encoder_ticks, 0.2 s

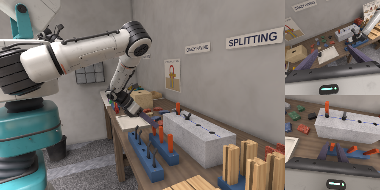R joints 106 10 -129 108 -129 74 129, 541 -92 98, 68 -19 -71, -28 -96 0, 32. L joints 29 79 33 138 -70 89 22, 348 256 433, 69 -42 -59, -55 -83 -5, 128. Torso joints 372. Base. Camera 71 -738 399, 53 83 -19, 83 -55 -7
3250,2158,582,3277,581,2886,3517,32,2382,2942,2426,3621,1250,3057,2303,128,372,0,0,2048

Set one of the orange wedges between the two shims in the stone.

3250,2157,582,3277,580,2887,3517,9,2382,2942,2426,3621,1250,3057,2303,128,372,0,0,2048
